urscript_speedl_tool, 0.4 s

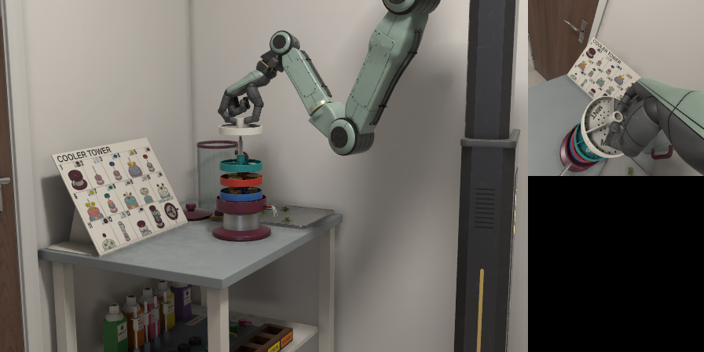R -70 225 2127, -2 100 -10, -97 0 24, 8, tips 23 36 129, 25 73 130, 8 54 75, -14 51 67. Camera 548, 0 17 98, 100 1 0

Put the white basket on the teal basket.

speedl(in_tool([-0.003, 0.002, 0.015, 0.01, -0.02, 0.00]), a=5)
rq_move(255)
set_thumb([0.000, 0.000, 0.000])
set_index([0.000, 0.000, 0.000])
set_middle([0.000, 0.000, 0.000])
set_ring([0.000, 0.000, 0.000])
